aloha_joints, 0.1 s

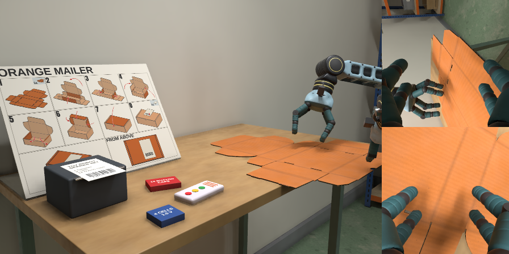R joints 29 36 -41 104 63 -79 26, 459 -88 833, 9 47 -88, 95 23 21, 69, tips 19 -43 131, 19 42 131, -19 42 131, -19 -42 131. L joints -5 58 -54 139 39 -23 -20, 254 -5 860, 25 -85 -46, -5 46 -89, 97, tips 19 57 131, 19 -57 131, -19 -57 131, -19 57 131. Torso joints 690. Base. Camera 120 947 1057, 60 -78 -19, -79 -61 -1
[-0.090, 1.010, -0.942, 2.427, 0.675, -0.408, -0.351, 0.87, 0.019, 0.057, 0.131, 0.019, -0.057, 0.131, -0.019, -0.057, 0.131, -0.019, 0.057, 0.131, 0.508, 0.623, -0.719, 1.817, 1.102, -1.371, 0.459, 0.62, 0.019, -0.043, 0.131, 0.019, 0.042, 0.131, -0.019, 0.042, 0.131, -0.019, -0.042, 0.131, 0.690, 0.000, 0.000, 0.000]

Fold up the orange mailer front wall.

[-0.124, 0.983, -1.064, 2.325, 0.695, -0.190, -0.426, 0.87, 0.019, 0.057, 0.131, 0.019, -0.057, 0.131, -0.019, -0.057, 0.131, -0.019, 0.057, 0.131, 0.416, 0.581, -0.634, 1.780, 1.165, -1.291, 0.667, 0.63, 0.019, -0.044, 0.131, 0.019, 0.044, 0.131, -0.019, 0.044, 0.131, -0.019, -0.044, 0.131, 0.690, 0.000, 0.000, 0.000]
